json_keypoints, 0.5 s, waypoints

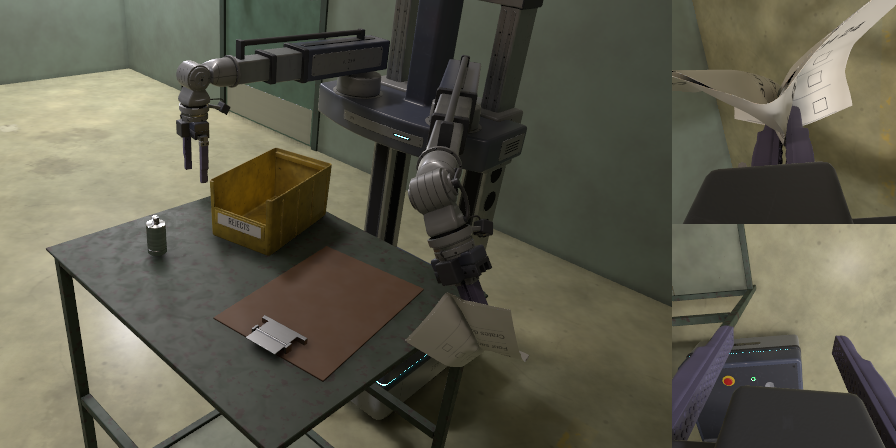R 608 -202 7, 0 0 -100, -17 -98 0, 80. L 668 658 54, 0 60 -80, 0 -80 -60, 3. Camera 1398 955 623, -67 -57 -47, -68 72 9
{"right": {"points": [607.6, -201.4, 127.2, 616.7, -152.4, 7.2, 599.2, -250.9, 7.3]}, "left": {"points": [667.6, 586.9, 150.1, 668.0, 649.4, 47.0, 668.0, 667.4, 60.4]}}

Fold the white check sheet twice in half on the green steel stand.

{"right": {"points": [607.6, -201.4, 127.0, 616.7, -152.3, 7.0, 599.2, -250.8, 7.1]}, "left": {"points": [667.5, 557.7, 137.1, 667.8, 599.8, 24.2, 668.0, 617.9, 32.8]}}
